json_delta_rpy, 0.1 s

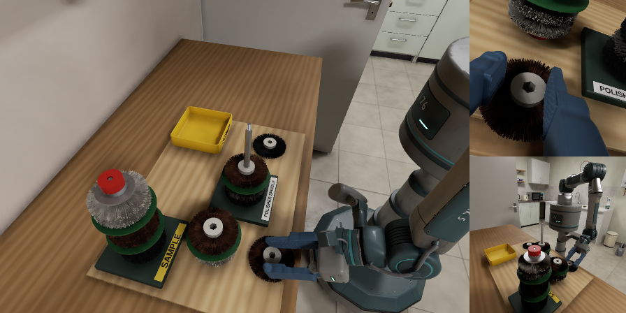R 545 368 891, 87 -13 -47, -14 -99 2, 43. Camera 604 626 1443, 7 -67 -74, -99 -11 1

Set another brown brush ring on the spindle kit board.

{"arm": {"position": {"x": -3.2, "y": -3.0, "z": 8.5}}}
